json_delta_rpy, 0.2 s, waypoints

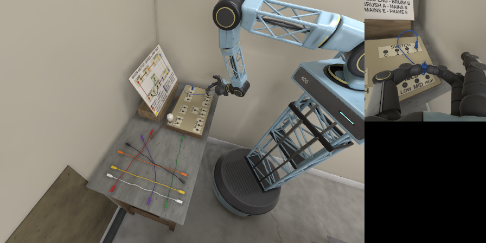R 333 -525 927, 37 -75 -55, -82 -55 18, 6, tips 0 -18 157, 30 95 177, 0 11 160, -30 94 176. Base. Camera 820 333 1732, -20 -58 -79, -96 26 6

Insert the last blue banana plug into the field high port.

{"arm": {"position": {"x": -20.2, "y": -10.6, "z": -3.8}, "rotation": {"roll": -1.7, "pitch": -10.6, "yaw": -3.8}, "grip": 0.00, "thumb": {"thumb_x": 0.0, "thumb_y": 7.0, "thumb_z": -3.4}, "index": {"index_x": 0.0, "index_y": -0.3, "index_z": 0.1}, "middle": {"middle_x": 0.0, "middle_y": -12.4, "middle_z": -7.0}, "ring": {"ring_x": 0.0, "ring_y": -0.2, "ring_z": 0.1}}, "base": {"forward": -0.2, "left": 0.0, "turn_left": 0.0}}
